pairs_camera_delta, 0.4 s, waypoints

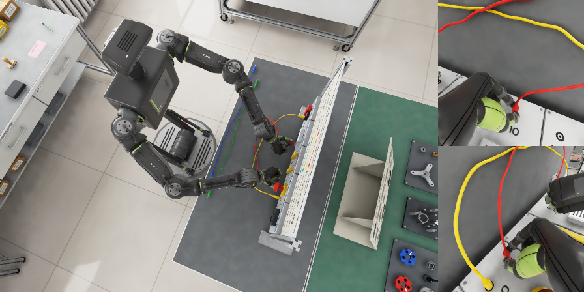R 275 180 1201, 67 64 38, 37 -73 58, 1, tips 13 35 124, 17 57 126, 6 45 64, -10 42 57, -22 42 52. L 345 -14 1258, 92 -9 39, 17 -80 -57, 1, tips 13 -34 124, 16 -56 127, 7 -44 64, -10 -43 57, -22 -42 52. Base. Camera 1290, -7 -30 -95

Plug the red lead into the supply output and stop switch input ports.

R: position x=+1 y=+1 z=+1 grip=-1 thumb thumb_x=+1 thumb_y=+15 thumb_z=-5 index index_x=+2 index_y=-15 index_z=-5 middle middle_x=+0 middle_y=+0 middle_z=-1 ring ring_x=+0 ring_y=+0 ring_z=-1 little little_x=+0 little_y=+0 little_z=-1 | L: position x=-3 y=-2 z=+1 rotation rx=+0.0 ry=+0.2 rz=+0.0 grip=-1 thumb thumb_x=+1 thumb_y=-18 thumb_z=-6 index index_x=+3 index_y=+18 index_z=-7 middle middle_x=+0 middle_y=+0 middle_z=-1 ring ring_x=+0 ring_y=+0 ring_z=+0 little little_x=+0 little_y=+0 little_z=+0
